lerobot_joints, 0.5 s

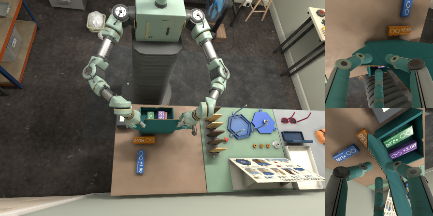R joints 70 29 -57 77 115 -110 -39, 607 -140 241, 7 34 -94, -44 85 27, 32, tips 0 -24 147, 21 12 147, -21 12 147. L joints 75 24 -63 67 -131 108 -58, 623 114 240, 3 -34 -94, 45 -83 32, 32, tips 0 24 146, 20 -12 146, -21 -12 147. Torso joints 425. Base. Camera 933 -185 1304, -36 17 -92, 9 99 14
{"right_j1.pos": 70.2, "right_j2.pos": 28.7, "right_j3.pos": -57.4, "right_j4.pos": 76.8, "right_j5.pos": 114.8, "right_j6.pos": -110.4, "right_j7.pos": -38.6, "right_grip.pos": 23, "right_thumb_x.pos": 0.0, "right_thumb_y.pos": -24.0, "right_thumb_z.pos": 146.6, "right_index_x.pos": 20.5, "right_index_y.pos": 12.0, "right_index_z.pos": 146.9, "right_middle_x.pos": -21.0, "right_middle_y.pos": 12.2, "right_middle_z.pos": 146.6, "left_j1.pos": 74.6, "left_j2.pos": 23.8, "left_j3.pos": -63.1, "left_j4.pos": 67.3, "left_j5.pos": -131.4, "left_j6.pos": 107.7, "left_j7.pos": -57.9, "left_grip.pos": 22, "left_thumb_x.pos": 0.0, "left_thumb_y.pos": 23.7, "left_thumb_z.pos": 146.4, "left_index_x.pos": 20.4, "left_index_y.pos": -12.0, "left_index_z.pos": 146.3, "left_middle_x.pos": -21.0, "left_middle_y.pos": -12.3, "left_middle_z.pos": 146.7, "t1.pos": 425.4, "forward.pos": 0.0, "left.pos": 0.0, "turn_left.pos": 0.0}

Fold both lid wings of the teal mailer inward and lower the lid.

{"right_j1.pos": 68.9, "right_j2.pos": 29.0, "right_j3.pos": -59.3, "right_j4.pos": 76.9, "right_j5.pos": 111.7, "right_j6.pos": -105.7, "right_j7.pos": -23.3, "right_grip.pos": 22, "right_thumb_x.pos": 0.0, "right_thumb_y.pos": -23.6, "right_thumb_z.pos": 146.8, "right_index_x.pos": 20.8, "right_index_y.pos": 12.0, "right_index_z.pos": 147.0, "right_middle_x.pos": -21.2, "right_middle_y.pos": 12.2, "right_middle_z.pos": 146.8, "left_j1.pos": 71.7, "left_j2.pos": 23.3, "left_j3.pos": -60.5, "left_j4.pos": 66.7, "left_j5.pos": -134.3, "left_j6.pos": 106.8, "left_j7.pos": -41.0, "left_grip.pos": 23, "left_thumb_x.pos": 0.0, "left_thumb_y.pos": 23.8, "left_thumb_z.pos": 146.4, "left_index_x.pos": 20.8, "left_index_y.pos": -12.1, "left_index_z.pos": 146.2, "left_middle_x.pos": -21.1, "left_middle_y.pos": -12.1, "left_middle_z.pos": 146.0, "t1.pos": 425.4, "forward.pos": 0.1, "left.pos": 0.0, "turn_left.pos": 0.0}
